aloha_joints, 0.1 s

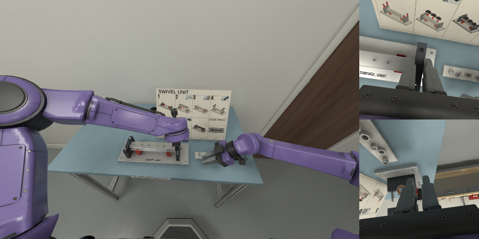R joints 114 69 50 128 113 43 113, 395 -117 949, 2 71 -71, -100 3 0, 16. L joints 127 18 59 116 66 72 74, 476 14 1007, 47 -1 -88, -5 -100 -2, 18. Torso joints 762. Base. Camera 132 0 1481, 71 1 -71, 1 -100 0
[2.216, 0.310, 1.038, 2.019, 1.143, 1.249, 1.297, 0.19, 1.982, 1.212, 0.867, 2.231, 1.966, 0.744, 1.969, 0.17, 0.762, 0.000, 0.000, 0.000]

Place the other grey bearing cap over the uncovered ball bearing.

[2.195, 0.297, 1.033, 2.019, 1.122, 1.236, 1.328, 0.00, 1.982, 1.214, 0.867, 2.233, 1.965, 0.744, 1.968, 0.17, 0.763, 0.000, 0.000, 0.000]
